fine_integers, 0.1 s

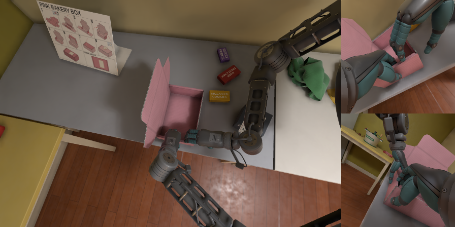R 429 231 858, 46 7 -89, 88 8 46, 53, tips 15 14 124, 21 85 125, 4 79 125, -12 80 122. L 507 253 826, 0 1 -100, -14 99 1, 6, tips 15 -47 123, 22 -67 125, 4 -68 125, -13 -69 121. Base. Camera 441 335 1545, 18 -27 -95, -95 -31 -9
42929,23079,85761,18766,20618,5278,5320,1493,1397,12430,2146,8491,12537,363,7943,12534,-1240,8017,12158,50703,25339,82570,-2243,31310,154,591,1542,-4686,12297,2168,-6704,12487,383,-6849,12502,-1279,-6896,12096,0,0,0

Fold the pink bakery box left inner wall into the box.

43274,22635,84842,19022,20848,4513,3682,1475,1381,12427,2186,7114,12541,360,7948,12530,-1237,8021,12154,50636,25287,82492,-2263,31315,158,38,1714,-5479,11980,2133,-6115,12316,431,-6447,12382,-1268,-6644,12024,15,-4,-2
